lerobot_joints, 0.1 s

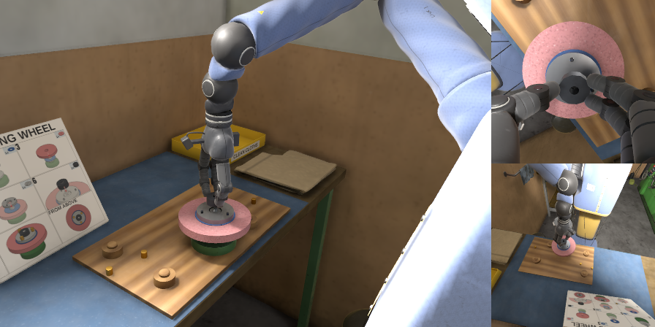R joints 127 30 -121 123 -65 20 -153, 632 -118 155, 0 -1 -100, 88 -47 0, 34, tips 0 -29 176, 15 27 178, -15 27 177. Torso joints 641. Base. Camera 55 510 632, 56 -71 -42, -76 -64 7
{"j1.pos": 126.9, "j2.pos": 30.3, "j3.pos": -120.9, "j4.pos": 122.8, "j5.pos": -64.9, "j6.pos": 20.4, "j7.pos": -153.3, "grip.pos": 22, "thumb_x.pos": 0.0, "thumb_y.pos": -28.9, "thumb_z.pos": 175.8, "index_x.pos": 15.2, "index_y.pos": 27.1, "index_z.pos": 177.5, "middle_x.pos": -15.2, "middle_y.pos": 27.3, "middle_z.pos": 177.4, "t1.pos": 641.4, "forward.pos": 0.0, "left.pos": 0.0, "turn_left.pos": 0.0}

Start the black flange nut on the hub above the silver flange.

{"j1.pos": 126.5, "j2.pos": 30.3, "j3.pos": -121.0, "j4.pos": 122.9, "j5.pos": -64.7, "j6.pos": 19.9, "j7.pos": -153.2, "grip.pos": 12, "thumb_x.pos": 0.0, "thumb_y.pos": -19.7, "thumb_z.pos": 173.4, "index_x.pos": 15.2, "index_y.pos": 19.7, "index_z.pos": 175.7, "middle_x.pos": -15.2, "middle_y.pos": 19.1, "middle_z.pos": 175.3, "t1.pos": 641.4, "forward.pos": 0.0, "left.pos": -0.1, "turn_left.pos": 0.0}
